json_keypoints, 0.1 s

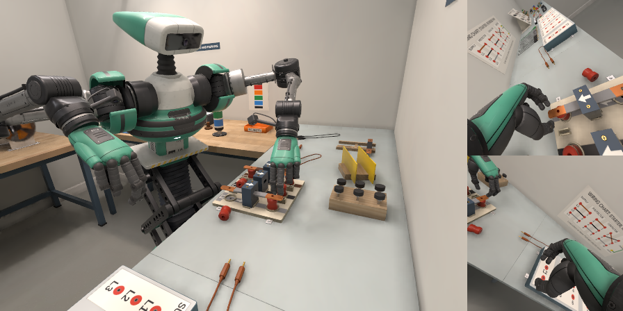R 458 -326 991, -1 0 -100, 94 34 -1, 38, tips 15 20 124, 23 73 126, 6 74 125, -10 40 66, -21 39 60. L 531 48 882, 0 1 -100, -53 85 0, 29, tips 15 -25 124, 24 -69 125, 6 -69 125, -10 -40 66, -21 -39 59. Base. Camera 921 -438 1216, -71 60 -36, 66 75 -6
{"right": {"points": [459.6, -325.9, 1111.4, 430.9, -336.1, 991.7, 485.8, -316.1, 991.1], "thumb": [15.1, 20.2, 124.0], "index": [23.3, 73.5, 125.6], "middle": [6.2, 73.5, 125.5], "ring": [-9.6, 39.9, 66.3], "little": [-20.9, 39.0, 60.0]}, "left": {"points": [530.8, 47.0, 1001.6, 517.6, 68.6, 881.7, 544.0, 26.7, 881.5], "thumb": [14.6, -24.7, 124.2], "index": [23.5, -68.9, 125.1], "middle": [6.0, -69.4, 125.1], "ring": [-9.9, -40.3, 66.0], "little": [-21.0, -39.4, 59.5]}, "base": [0.0, 0.0, 0.000]}

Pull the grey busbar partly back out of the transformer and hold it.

{"right": {"points": [459.7, -326.0, 1111.3, 430.9, -336.2, 991.6, 485.9, -316.2, 991.0], "thumb": [15.3, 19.6, 124.0], "middle": [6.2, 73.6, 125.5], "ring": [-9.7, 39.8, 66.2], "little": [-20.7, 39.1, 60.1]}, "left": {"points": [529.2, 41.0, 997.8, 520.3, 63.6, 877.8, 538.2, 17.8, 877.8], "thumb": [14.7, -24.8, 124.3], "index": [23.5, -68.6, 125.1], "middle": [5.9, -69.4, 125.1], "ring": [-10.0, -40.3, 65.8], "little": [-20.7, -39.4, 59.5]}, "base": [0.0, -0.1, 0.000]}
